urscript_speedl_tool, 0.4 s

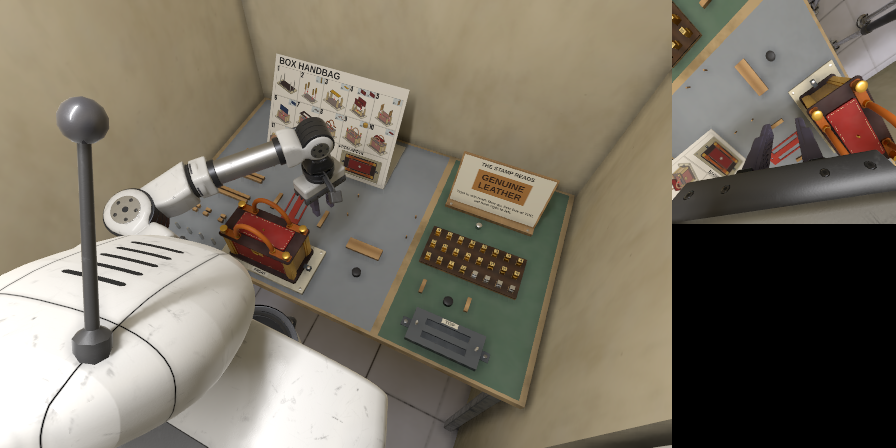R -66 803 573, 1 100 -1, -78 0 -63, 32. Base. Camera 1007, -4 84 54, 100 4 0

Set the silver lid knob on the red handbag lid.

speedl(in_tool([0.126, -0.223, 0.081, 0.00, -0.02, 0.68]), a=5)
rq_move(182)
set_base([0.000, 0.000, 0.000])
